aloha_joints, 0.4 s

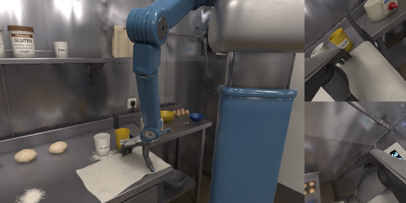R joints 74 13 -75 92 -141 91 -108, 781 105 1455, 0 0 -100, 100 0 0, 136, tips 21 -15 175, 30 148 177, 6 149 178, -18 150 173, -40 147 146. L joints -66 22 -2 90 -75 -29 139, -64 510 879, 1 1 -100, -68 -74 -1, 136, tips 20 44 155, 29 -174 159, 5 -176 159, -18 -170 159, -40 -166 132. Torso joints 845. Camera -953 330 1446, 96 13 -24, 13 -99 1
[-1.146, 0.389, -0.036, 1.570, -1.315, -0.509, 2.428, 1.00, 0.020, 0.044, 0.155, 0.029, -0.174, 0.159, 0.005, -0.176, 0.159, -0.018, -0.170, 0.159, -0.040, -0.166, 0.132, 1.295, 0.219, -1.312, 1.609, -2.461, 1.589, -1.884, 1.00, 0.021, -0.015, 0.175, 0.030, 0.148, 0.177, 0.006, 0.149, 0.178, -0.018, 0.150, 0.173, -0.040, 0.147, 0.146, 0.845]

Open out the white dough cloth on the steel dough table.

[-1.139, 0.388, -0.039, 1.561, -1.326, -0.506, 2.439, 1.00, 0.021, 0.042, 0.156, 0.029, -0.173, 0.160, 0.005, -0.174, 0.159, -0.018, -0.170, 0.160, -0.040, -0.166, 0.132, 1.296, 0.217, -1.312, 1.608, -2.461, 1.589, -1.884, 1.00, 0.021, -0.015, 0.175, 0.030, 0.148, 0.177, 0.006, 0.149, 0.178, -0.018, 0.150, 0.173, -0.040, 0.147, 0.146, 0.845]
